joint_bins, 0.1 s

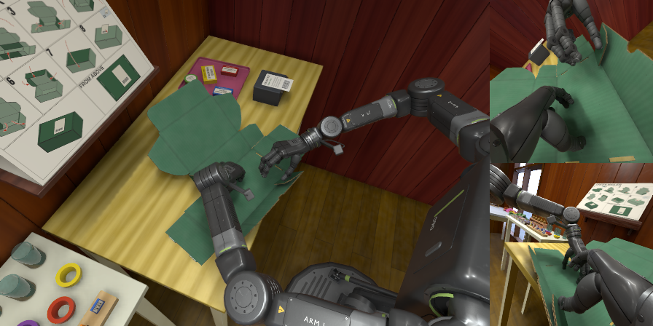R joints 61 54 -84 103 -51 11 137, 468 -77 79, 7 60 -80, 64 58 50, 63, tips 15 9 124, 23 86 125, 6 87 125, -10 40 66, -21 39 60. L joints 65 15 -66 58 86 -61 -51, 568 8 17, 4 0 -100, -15 99 -1, 68, tips 16 -4 124, 23 -88 125, 6 -86 125, -10 -40 64, -22 -40 57. Torso joints 287. Base. Camera 276 413 852, 31 -50 -81, -82 -57 4

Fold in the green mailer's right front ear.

127 130 133 126 131 130 126 173 128 128 128 128 128 128 128 128 128 128 128 128 128 128 128 128 128 128 128 128 128 128 141 128 128 128 128 128 128 128 128 128 128 128 128 128 128 128 128 128 128 128
